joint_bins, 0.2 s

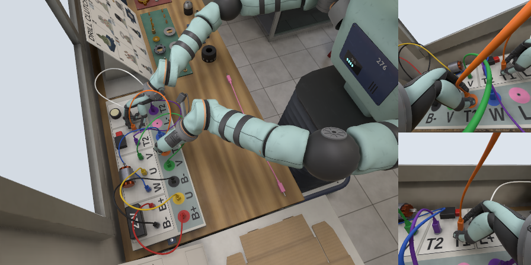R joints 80 44 -75 63 56 -32 110, 751 -139 48, 30 63 -72, 90 -43 0, 13, tips 13 22 105, 13 57 105, 5 36 63. L joints 109 22 -106 66 80 -58 134, 678 -37 67, 17 -34 -93, -91 -42 -1, 8, tips 13 -24 104, 14 -51 103, 5 -37 62. Torso joints 182. Base. Camera 649 290 746, -11 -44 -89, -95 30 -3

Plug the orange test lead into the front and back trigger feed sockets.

127 130 129 131 126 128 130 37 128 128 128 128 127 128 128 128 128 129 128 128 129 128 127 130 55 128 128 128 128 128 128 128 128 128 128 128 128 128
